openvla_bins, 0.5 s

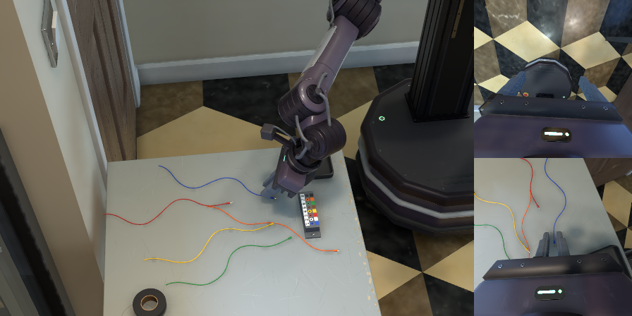R 65 63 1549, -46 48 75, 22 -75 62, 14. L 635 -92 1743, 3 64 77, -100 9 -4, 110. Camera 2027, -3 -64 -77

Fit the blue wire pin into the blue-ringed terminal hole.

126 136 139 128 127 129 33 128 128 128 128 128 128 255
